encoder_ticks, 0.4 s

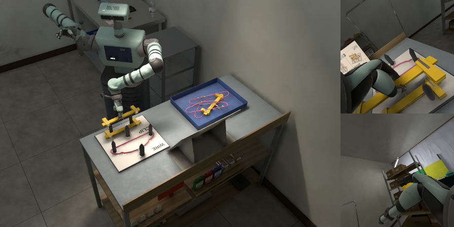R joints 26 133 24 140 -163 66 -24, 407 -180 1411, 80 60 -6, 54 -67 51, 81, tips 13 -10 103, 18 89 104, 3 90 105. L joints 105 42 -101 104 -149 96 -70, 545 93 958, 17 -14 -97, -73 -69 -3, 9, tips 12 -24 104, 13 -54 105, 6 -37 53. Torso joints 250. Base. Camera 1881 590 2349, -71 -9 -69, -14 99 2
2342,3561,2321,3644,190,2800,1778,81,13,-10,103,18,89,104,3,90,105,3237,2528,900,3227,348,3141,1248,9,12,-24,104,13,-54,105,6,-37,53,250,0,0,2048

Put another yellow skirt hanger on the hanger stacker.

2341,3561,2322,3644,189,2800,1778,81,13,-10,103,18,89,104,3,90,105,3205,2528,899,3218,337,3110,1260,0,16,-55,90,19,-24,90,6,-37,53,250,0,0,2048
